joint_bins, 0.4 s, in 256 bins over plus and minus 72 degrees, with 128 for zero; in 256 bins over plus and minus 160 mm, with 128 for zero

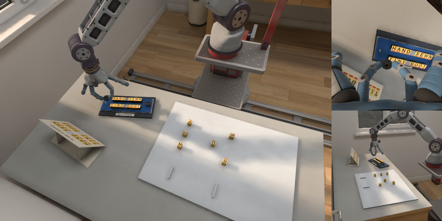R joints 41 45 83 0 53 -162, 780 -423 93, -1 0 -100, -53 85 1, 126, tips 19 -99 131, 18 103 128, -18 19 150, -18 -19 150. Torso joints 386. Camera 1184 109 758, -50 -29 -82, -39 92 -8

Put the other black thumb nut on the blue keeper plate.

131 133 122 128 129 125 255 128 128 128 128 128 128 128 128 128 128 128 128 128
